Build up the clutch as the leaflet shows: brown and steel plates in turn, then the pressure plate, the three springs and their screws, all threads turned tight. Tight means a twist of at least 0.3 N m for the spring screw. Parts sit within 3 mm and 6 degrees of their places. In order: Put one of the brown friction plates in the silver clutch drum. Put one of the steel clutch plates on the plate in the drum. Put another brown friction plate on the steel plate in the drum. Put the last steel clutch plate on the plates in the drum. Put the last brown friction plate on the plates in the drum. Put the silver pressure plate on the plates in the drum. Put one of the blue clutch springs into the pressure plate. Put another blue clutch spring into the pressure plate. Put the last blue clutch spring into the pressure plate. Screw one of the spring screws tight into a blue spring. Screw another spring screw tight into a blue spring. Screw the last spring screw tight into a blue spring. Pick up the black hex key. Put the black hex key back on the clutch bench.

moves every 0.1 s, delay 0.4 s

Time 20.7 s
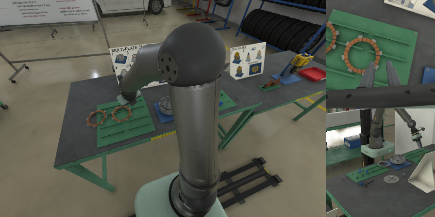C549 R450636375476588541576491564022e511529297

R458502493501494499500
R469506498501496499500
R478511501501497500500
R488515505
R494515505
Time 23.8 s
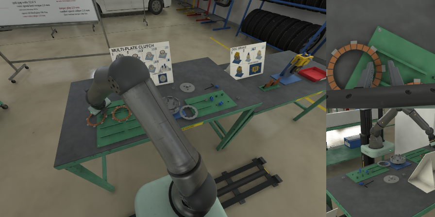C549 R407656378473588539563486576019e481549314

R501488500
R503476500500501500500
R514473501500502501500
R526479503499503501500
R539485505499505501500
R548491505499506502500
R551493505499507502500
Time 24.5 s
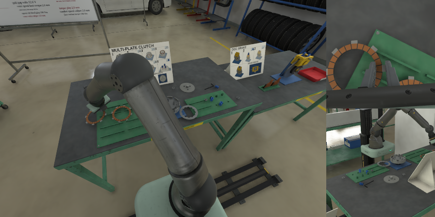C549 R408650378473588539564486575019e484547313

R552493505499507501500
R551494505499506501500
R552494506499507502500
R552493506499507502500
R552493505499506501500
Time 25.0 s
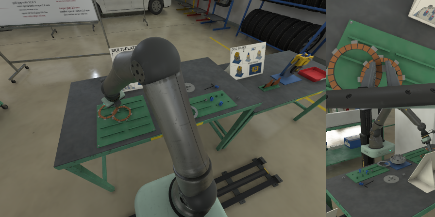C549 R432643380475588541572489568019e498537309

R552493505499506501500
R551493506499507501500
R552493506499507502500
R552494506499507502500
R552494506499507501500
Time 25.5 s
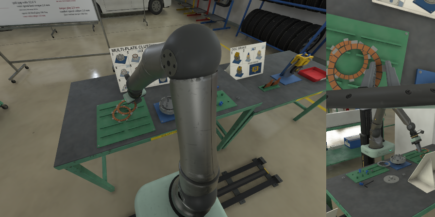C549 R461639384477588542580493559019e514530303

R551493505499506501500
R551493505499506502500
R552493506499507502500
R551493506500507501500
R549494505500506501500e516499494
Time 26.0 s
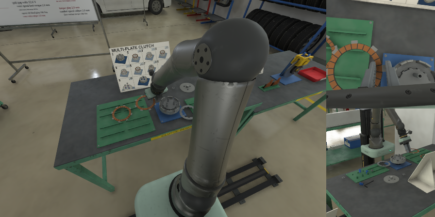C549 R490635387480588544588496548019e527527297

R541499504499505501500
R532505504499504501500
R518514502500503501500
R508520500
R502521500
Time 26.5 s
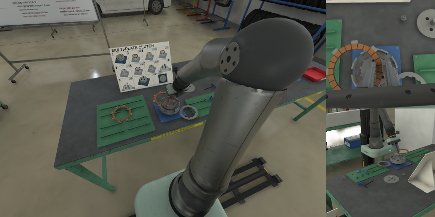C549 R517632390483588545593499537019e536526292

R500517500
R500509500
hold
R500500500
hold
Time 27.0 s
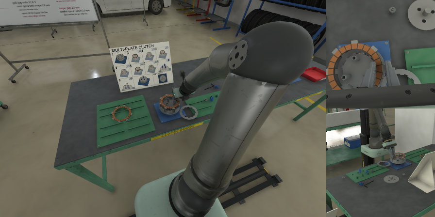C549 R524641391483588545594500534018e542528297

hold
R500502500499499500500
R500504500
R500504500500499500500
R500504500
R500505500
R499504500
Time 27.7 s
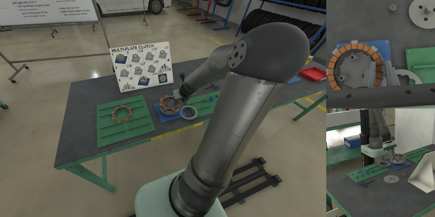C549 R524643391483588545594500535018e543529299

R500502500
hold
hold
R500500500
R500500500500500500510
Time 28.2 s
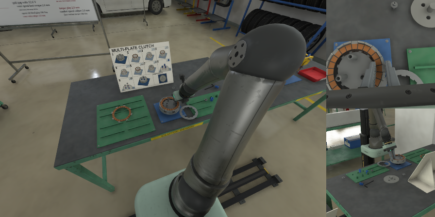C549 R524645391483588545593500536018e544530301

R500500500500500500506
hold
hold
hold
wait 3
R500489498
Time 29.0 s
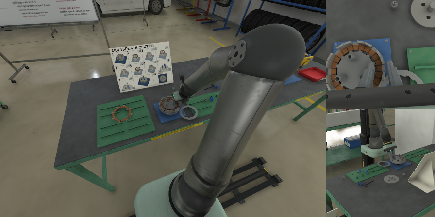C549 R524645391483588545593500536024e544530301

R502479496
R506477492500503500500
R510482490500507499500
R515491485500512499500
R520499482501515499500
R521502481501516499500
R521501481501517499500
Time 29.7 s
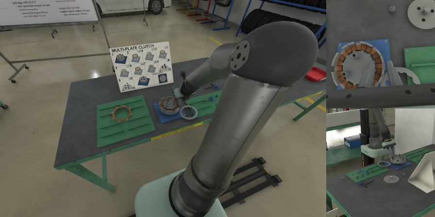C549 R525638389484588545594500534024e541527295

R521501481500517499500
R521502481500516499500
R521502481500516498500
R521502481501516498500
R519501483501515499500
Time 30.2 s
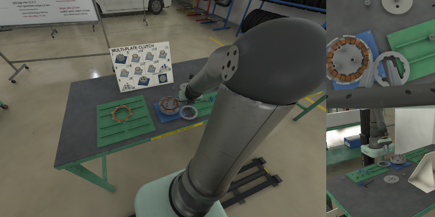C549 R536636379498587549600498506024e533524284

R517503486500513499500
R512507493500509499500
R509512499500505500500
R506515504
R504514506
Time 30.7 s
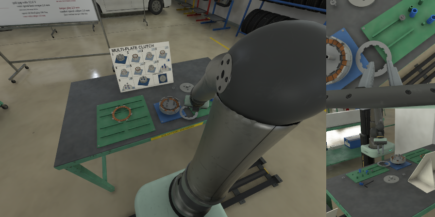C549 R547637369515587548597496477024e530523278

R501508505
hold
hold
hold
R503509504500501499500
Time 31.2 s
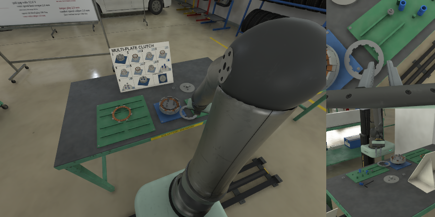C549 R551644369519587546595496468024e532524284

R504519508499502499500
R504522510
R505519508e508508524
R504515506
R503512506
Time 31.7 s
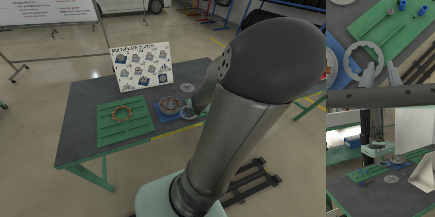C548 R552646370520586546595495468024e533524287

R501508505
R501505503
R501502501
hold
hold
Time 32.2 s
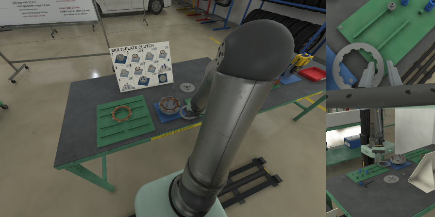C549 R554655374521587545594495467024e537528300

hold
R500500500500500499475
hold
hold
hold
hold
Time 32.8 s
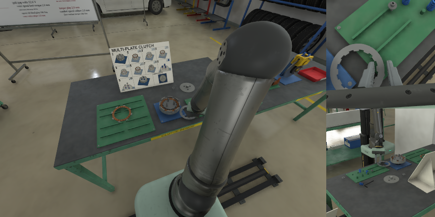C549 R555657375521587545594495467024e538529301

hold
R501496499
R502492499
R505491498
R507490499
R505485499
R502481500
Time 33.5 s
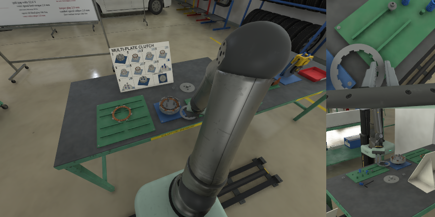C549 R555656375522587545594494467016e538529301

R499476501
R498472501
R495471502500497501500
R488476505499493501500
R481482509499489501500
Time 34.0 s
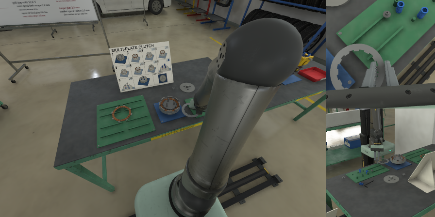C549 R557649375522587545594494467016e536526294

R475489513499485502500
R473494514499484502500
R471497514499483502500
R470497514500483502500
R471496514500483502500
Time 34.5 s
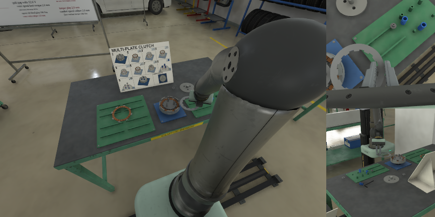C549 R552635377516587546597494476016e534524283

R471495514499483501500
R472496513499484501500
R474498512499485502500
R480503509499488502500
R486509507500491501500
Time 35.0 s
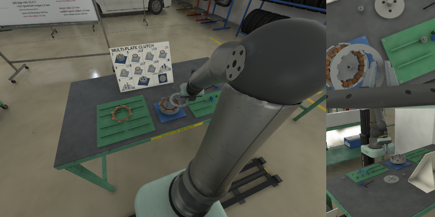C549 R536632384499588547600498508016e536524286

R491516503
R497520501500498500500
R499519500
R500515500
R500508500
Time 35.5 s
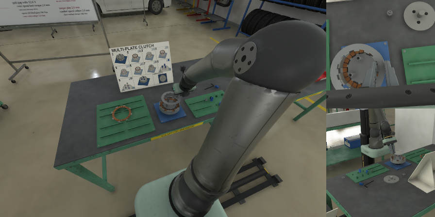C549 R524633390485589544595500532016e542527293

hold
R500500499
hold
R500500500
R500502500
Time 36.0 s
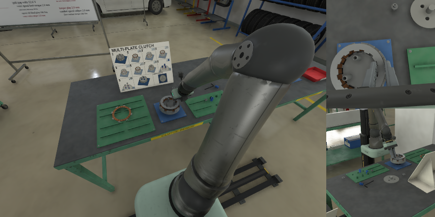C549 R523642390484589543594500534016e544529299

R500503500500500499500
R500504500
R500504500
R500504500
R500503500
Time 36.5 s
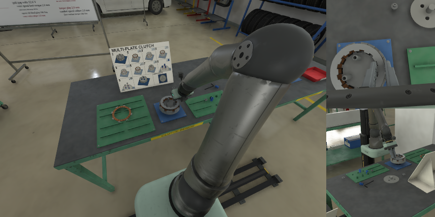C549 R523642390484589543594500534016e544529299

R500502500
hold
hold
R500500500500500500510
R500500500500500500506
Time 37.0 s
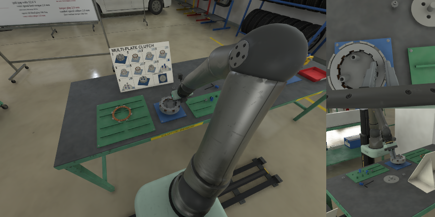C549 R523644390485589543594499534016e544529301

hold
hold
hold
hold
R500488498
